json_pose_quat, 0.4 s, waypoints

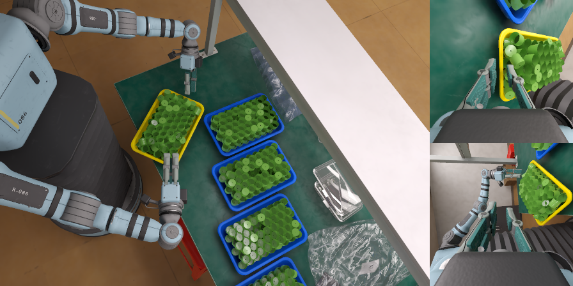R 441 25 256, -31 93 -21, 6 -20 -98, 19. L 390 389 73, 18 -55 -82, -11 -84 53, 21. Camera 547 -257 1219, 1 37 -93, 95 27 11
{"right": {"position": [0.441, 0.025, 0.256], "rotation": [0.621, -0.767, -0.122, 0.100], "gripper": 0.019}, "left": {"position": [0.390, 0.389, 0.073], "rotation": [0.283, 0.953, -0.027, 0.102], "gripper": 0.021}}

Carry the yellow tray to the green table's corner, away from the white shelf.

{"right": {"position": [0.441, 0.025, 0.158]}, "left": {"rotation": [0.282, 0.954, -0.027, 0.102]}}
